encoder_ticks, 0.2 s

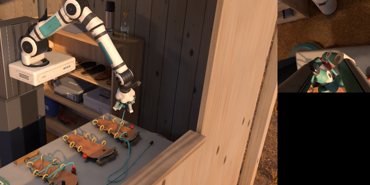R joints -8 42 101 35 50 52, 549 182 100, -19 41 -89, 31 -84 -45, 37, tips 0 26 108, 9 -3 147, 16 22 108, -16 21 108, -10 -4 148. Torso joints 766. Base. Camera 1417 -1241 975, -44 79 -43, 86 51 7
1955,2531,3197,2443,2619,2637,37,0,26,108,9,-3,147,16,22,108,-16,21,108,-10,-4,148,766,0,0,2048

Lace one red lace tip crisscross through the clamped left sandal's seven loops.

1938,2506,3207,2468,2630,2668,36,0,25,108,1,-3,143,16,21,108,-16,21,108,-1,-3,144,766,0,0,2048
